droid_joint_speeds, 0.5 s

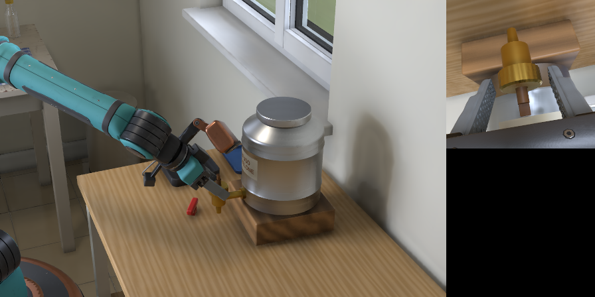R joints 22 -7 113 42 47 -66, 679 -126 962, 64 27 -72, -39 92 1, 60. Camera 767 -1520 1843, -5 87 -49, 100 5 -1

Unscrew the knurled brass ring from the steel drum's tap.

[-0.27, -0.07, 0.06, -1.29, -0.36, 1.90, 0.45]
